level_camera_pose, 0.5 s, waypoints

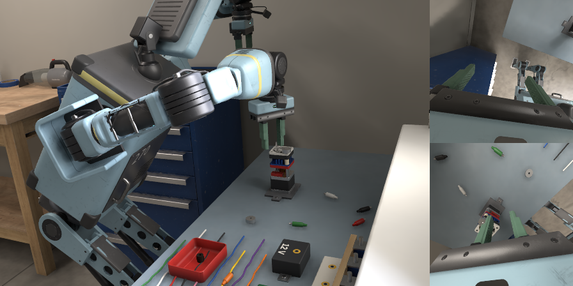R 119 423 1181, 0 100 0, -91 0 -41, 36. L 84 257 1657, 0 100 0, -33 0 -94, 110. Base. Camera 599, -3 33 94, 100 9 0
R530606545500600500409500459036 L521564664500600500467500406110 B500500500

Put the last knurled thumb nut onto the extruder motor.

R518618531499600500489500401036
